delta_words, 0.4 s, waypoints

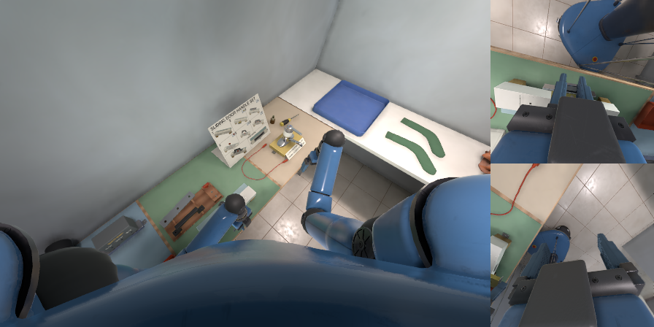R 341 716 406, 0 100 0, 100 0 10, 94. L -6 806 152, 14 98 -14, -64 -2 -77, 23. Base. Camera 1684, 0 86 52, 100 0 0

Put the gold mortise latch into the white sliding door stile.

R right 0 L down 54 away 2 cw 3 tipright 1 close 9 B500500500
